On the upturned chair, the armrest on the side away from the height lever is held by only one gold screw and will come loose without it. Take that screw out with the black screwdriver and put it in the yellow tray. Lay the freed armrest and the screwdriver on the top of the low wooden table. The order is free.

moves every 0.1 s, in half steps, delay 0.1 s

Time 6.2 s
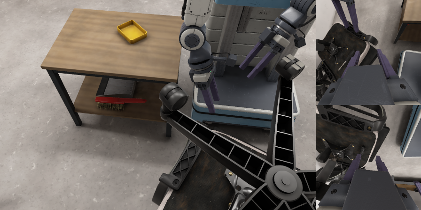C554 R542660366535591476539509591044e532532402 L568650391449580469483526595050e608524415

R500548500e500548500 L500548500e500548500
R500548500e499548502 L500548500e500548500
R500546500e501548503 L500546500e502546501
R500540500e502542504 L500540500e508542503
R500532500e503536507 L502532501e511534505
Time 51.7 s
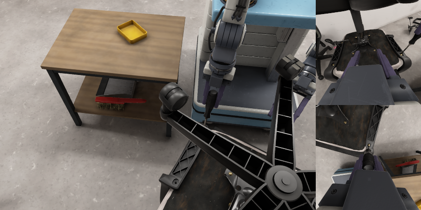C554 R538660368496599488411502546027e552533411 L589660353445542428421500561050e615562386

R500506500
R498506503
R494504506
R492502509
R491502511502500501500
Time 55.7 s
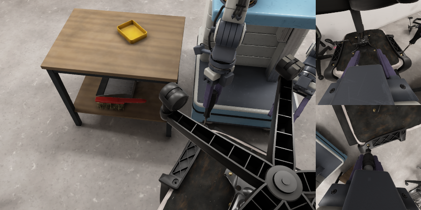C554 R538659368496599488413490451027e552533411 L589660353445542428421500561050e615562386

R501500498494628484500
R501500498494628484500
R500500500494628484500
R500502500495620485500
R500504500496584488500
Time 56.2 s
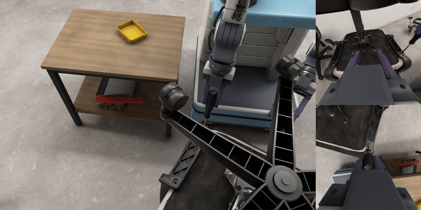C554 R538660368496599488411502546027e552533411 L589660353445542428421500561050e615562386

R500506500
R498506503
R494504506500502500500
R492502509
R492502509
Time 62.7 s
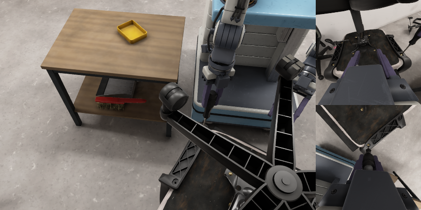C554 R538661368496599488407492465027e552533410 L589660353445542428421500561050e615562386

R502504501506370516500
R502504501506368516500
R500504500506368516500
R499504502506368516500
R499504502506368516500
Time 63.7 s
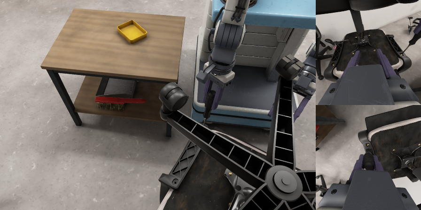C554 R538660368496599488569494428027e552533410 L589660353445542428421500561050e615562386

R500484500499528497500
R500490500498582489500
R501498498495614485500
R500500500494626484500
R500500500494628484500
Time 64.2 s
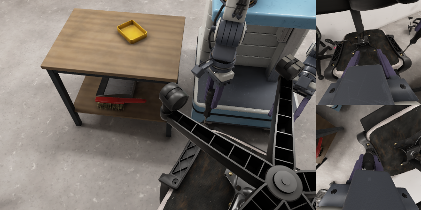C554 R538659368496599488535490407027e553532411 L589660353445542428421500561050e615562386

R500500500495628485500
R501500498495628485500
R501502498495630485500
R501502498494630484500
R500502500494630484500
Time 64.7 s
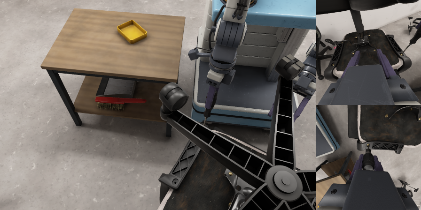C554 R538659368496599488440488421027e553532411 L589660353445542428421500561050e615562386

R500500500494628484500
R500500500494628484500
R500500500494628484500
R500500500495628482500
R500500500495626482500
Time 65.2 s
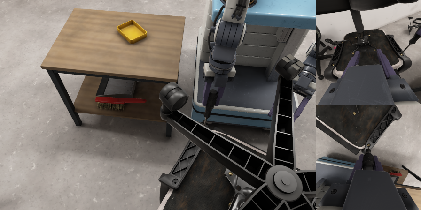C554 R538659368496599487400497509027e552533411 L589660353445542428421500561050e615562386

R501502498495620485500
R501504498497584491500
R500508500
R498506503
R493504507
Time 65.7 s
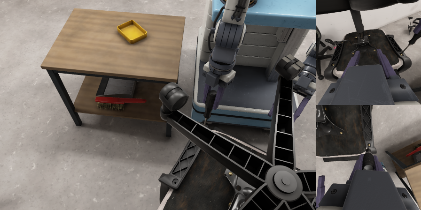C554 R538660368496599487427506568027e552533410 L589660353445542428421500561050e615562386

R492502509
R492502509502500501500
R498506503
R504506498
R505506496
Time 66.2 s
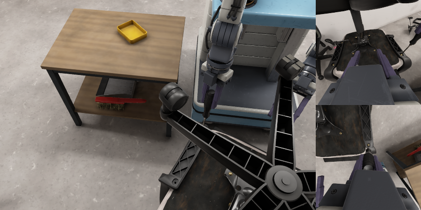C554 R537661369497599487427507568027e551533411 L589660353445542428421500561050e615562386

hold
hold
hold
R503504499502456504500
R503504499503412509500
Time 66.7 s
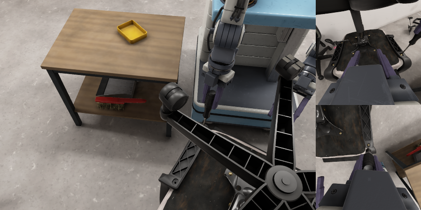C554 R538661368496599487426505567027e552533410 L589660353445541428421500561050e615562386

R503504499506380513500
R503504499506372516500
R502504501506370516500
R502504501507370514500
R500504500507370514500
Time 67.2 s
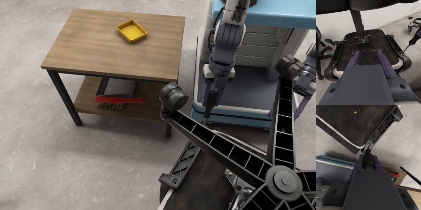C554 R538660368496599487401494484027e552533410 L589660353445542428421500561050e615562386

R502504501507370514500
R501504503506370516500
R501504503506370516500
R499504502506368516500
R499504502506368516500
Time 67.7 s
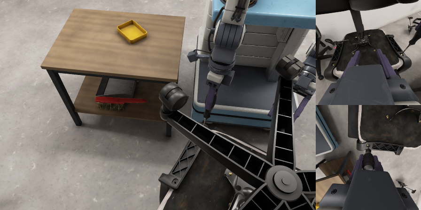C554 R538660368496599487460487409027e552533410 L589660353445542428421500561050e615562386

R499504502506368516500
R500504500506370516500
R500504500505370518500
R500502500506378516500
R500494500504414512500
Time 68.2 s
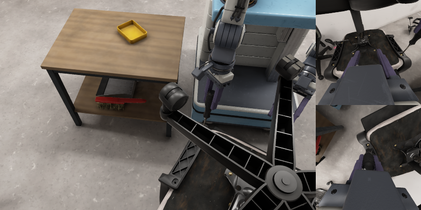C554 R538660369496599488556492418027e552533410 L589660353445541428421500561050e615562386

R498486499501462506500
R500484500499528497500
R500490500497582491500
R500498500495614485500
R500500500494626484500
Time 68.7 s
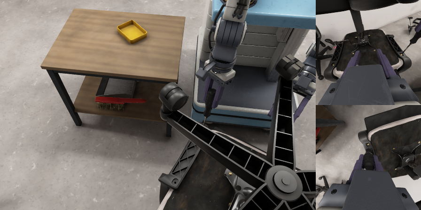C554 R538659368495599488553492415027e553532411 L589660353445542428421500561050e615562386

R500500500494628484500
R500500500495628485500
R501500498495628485500
R501502498495630485500
R501502498494630484500
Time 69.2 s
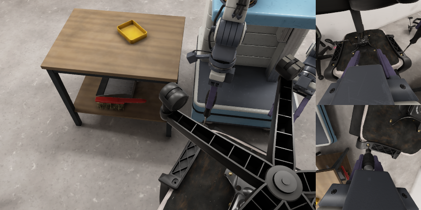C554 R538659368496599488457487410027e552532411 L589660353445542428421500561050e615562386

R500502500494630484500
R500500500494628484500
R500500500494628484500
R500500500495628482500
R500500500495628482500
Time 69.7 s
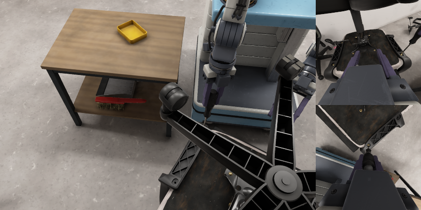C554 R538659368496599488401494489027e552532411 L589660353445542428421500561050e615562386

R501500498495626482500
R501502498495620485500
R500504500497584491500
R500508500
R498506503
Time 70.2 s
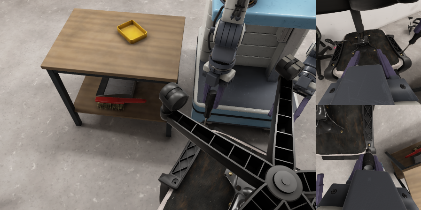C554 R538660368496599487425506566027e552533411 L589660353445542428421500561050e615562386

R494504506500502500500
R492504509
R492504509
R497506505
R504508498
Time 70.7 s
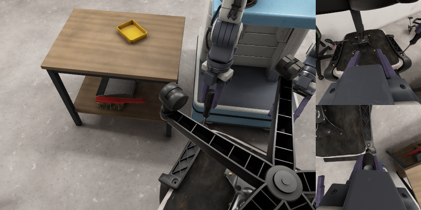C554 R537660369497599486427507568027e551533411 L589660353445542428421500561050e615562386

R505504496
hold
hold
hold
R503504499502456504500
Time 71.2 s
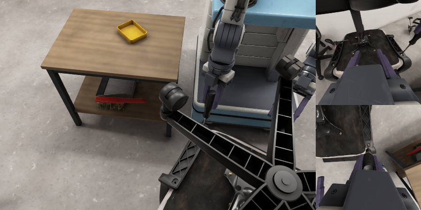C554 R538660368496599488427505568027e552533410 L589660353445542428421500561050e615562386

R503504499503412509500
R503504499506380513500
R503504499505372515500
R502504501507370514500
R502504501507370514500
